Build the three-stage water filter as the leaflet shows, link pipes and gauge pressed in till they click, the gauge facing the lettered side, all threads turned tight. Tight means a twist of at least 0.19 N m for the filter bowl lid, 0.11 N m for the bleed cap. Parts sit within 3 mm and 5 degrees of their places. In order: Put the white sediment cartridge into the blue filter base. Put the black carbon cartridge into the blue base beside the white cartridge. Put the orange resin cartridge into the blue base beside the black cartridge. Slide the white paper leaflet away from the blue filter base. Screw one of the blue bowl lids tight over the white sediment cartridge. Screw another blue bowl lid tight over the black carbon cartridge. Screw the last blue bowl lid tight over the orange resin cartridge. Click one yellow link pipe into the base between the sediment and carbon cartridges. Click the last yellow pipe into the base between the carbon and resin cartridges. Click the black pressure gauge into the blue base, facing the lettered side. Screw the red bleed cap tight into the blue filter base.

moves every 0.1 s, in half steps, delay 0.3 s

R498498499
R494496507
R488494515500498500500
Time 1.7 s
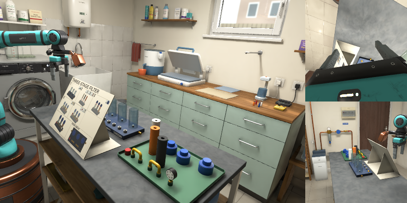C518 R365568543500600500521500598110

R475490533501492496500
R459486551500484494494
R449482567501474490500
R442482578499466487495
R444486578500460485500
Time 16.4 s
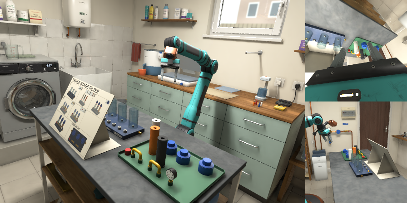C518 R526558540496590456600500491066

R492506452500502500500
R487512432498506499500
R483522410496510501500
R481534393494514500500
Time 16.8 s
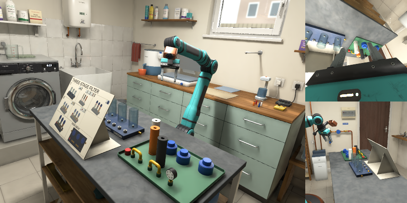C518 R526558539496590456600500491066

R479542385491518502500
R478548382489520501500
R480550383489520503500
R479552385489520503500
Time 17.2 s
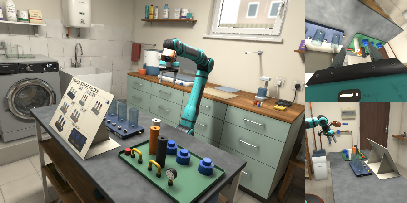C518 R523562525494589455599500486066

R479554387489520503500
R479556387489520503500
R478558390491520504500
R479560395491518504500
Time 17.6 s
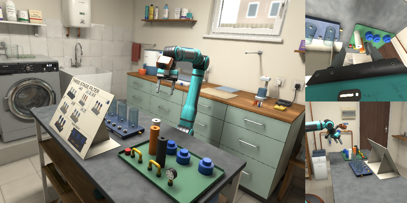C518 R520570505487586451597500475066

R479560407493514504500
R481556424493510502500
R487544449
R489530470
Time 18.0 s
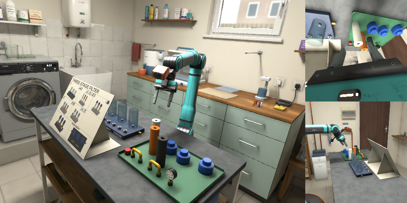C518 R516581486480584449593500464066

R497516487
hold
hold
hold
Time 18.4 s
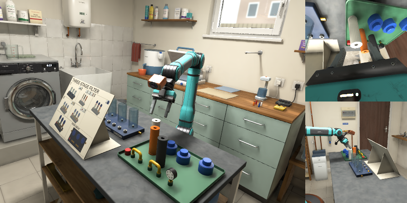C518 R513589475477582448591500459066

hold
hold
R501496502
R501494504
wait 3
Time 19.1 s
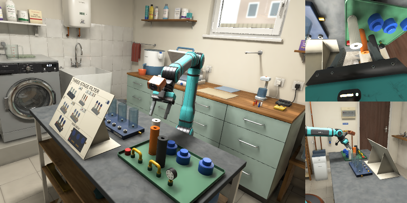C518 R512590475477582448591500459066

hold
R501506498
R498516491500502500500
R496526484
R493530481
R494526484
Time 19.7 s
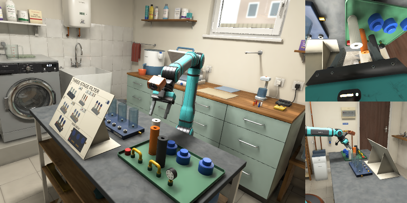C518 R512590475477582448591500459066

R495518488
R499508496
hold
hold
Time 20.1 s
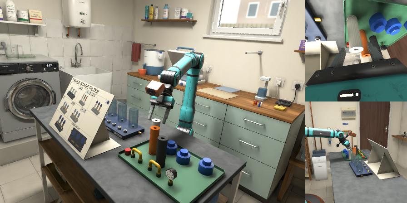C518 R511596471477582448591500459066

R501496502499500502460
R501496502499500502460
R501496502500500500460
R501498502500500500490
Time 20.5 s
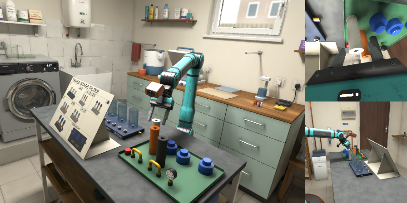C518 R511597471477582448591500459064

R501498502500500500490
R501498502500500500490
hold
hold
hold
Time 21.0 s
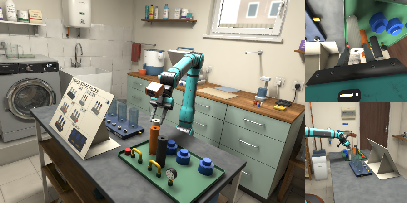C518 R511597471476582448591500459040

hold
R501486502
R501470504
R493444512499502502500
R482422522499504502500
R465402536499508502500
R454390550499512502500
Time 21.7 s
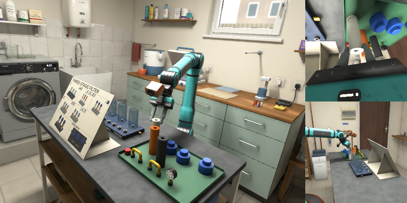C518 R511595471477582448591500459040

R443388559499514502500
R437392566499516502500
R431398571499516502500
R426406575499518502500
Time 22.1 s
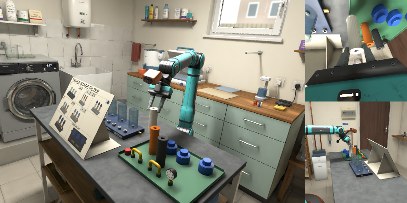C518 R507583475475582449590500456040

R420422582499522502500
R414442589500524500500
R408462595500528500500
R403474598500528500500
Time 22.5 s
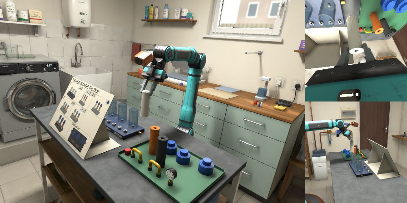C518 R494563487469582451585501447040

R402482602500528500500
R400486602500528500500
R400488604502528501500
R400490604502528501500
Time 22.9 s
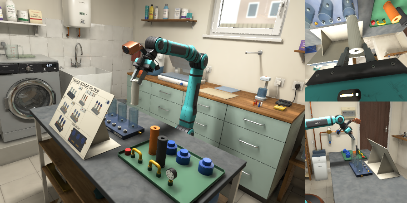C518 R479555502463582456576500435040

R402494602502528501500
R405500599502528501500
R419514586501524502500
R434526567501518502500
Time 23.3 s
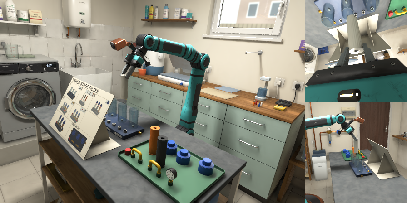C518 R461553519457582462565499424040

R459532543501512502500
R479532525
R493522511
hold
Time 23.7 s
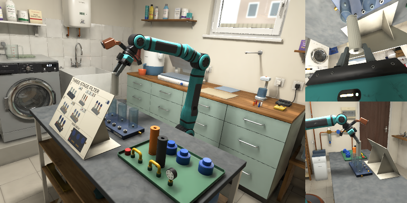C518 R447555534452582469554499416040

hold
hold
hold
R502502501
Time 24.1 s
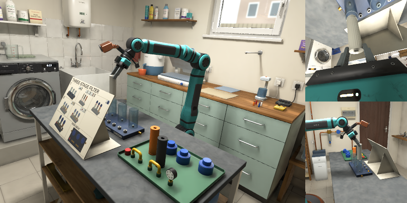C518 R444559537451582471552500414040

R502508501498500499500
R502512501
R502512501
R502510501
R502510501
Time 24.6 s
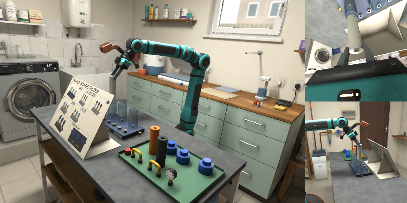C518 R444560537451582470552500414040

R502512501
R502512501
R502512501
hold
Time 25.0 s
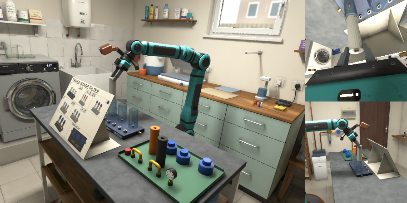C518 R444563537451582470552499414040

R503502503
hold
hold
hold
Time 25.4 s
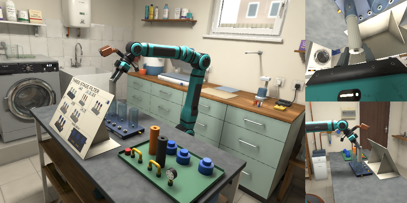C518 R444565536451582470552499414040

R502508501
R502518501
R502530501
R502536501
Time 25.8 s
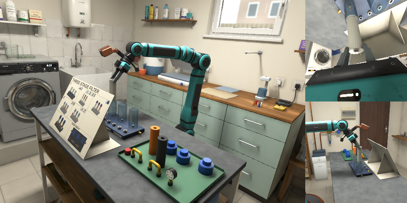C518 R444565537451582470552499414040

R502540501
R502540501
R501542502
R501540502
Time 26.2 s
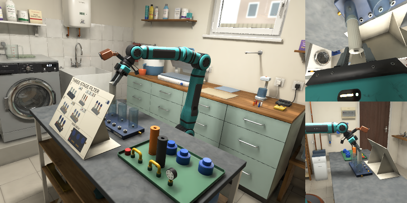C518 R444569537451582470552499414040

R503542503
R504540501
R504542501
R502540501
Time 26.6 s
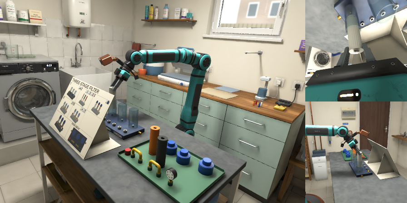C518 R444578537451582470552499414040

R502536501
R501530502
R501524502
R501520502
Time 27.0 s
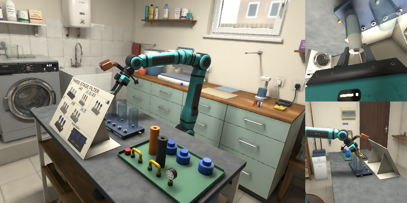C518 R444585537451582470552499414040

R502512501
R502504501
hold
hold
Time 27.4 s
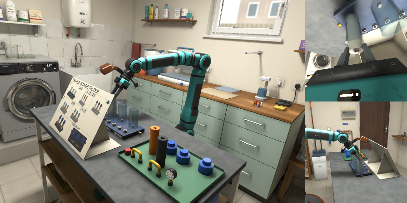C518 R444590537451582470552499414040

R502498501500500500522
hold
hold
hold
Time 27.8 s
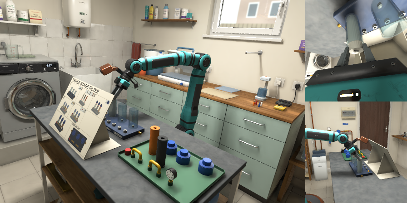C518 R444590537451582470552499414040

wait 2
R507488504
R513476506
R527460501499498502500
R539452488499496502500
R556456461500490500500
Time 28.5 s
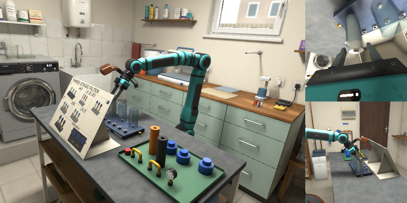C518 R444590537451582470552499414062

R570464434500484500500
R578476411500480500500
R581486398500478500500
R583492390498476499500
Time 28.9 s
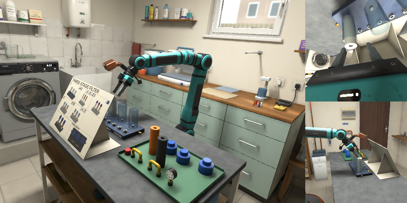C518 R451583533452582468554500416062

R582498385498476499500
R582498385498476499500
R582500385498476499503
R582500387498476499500
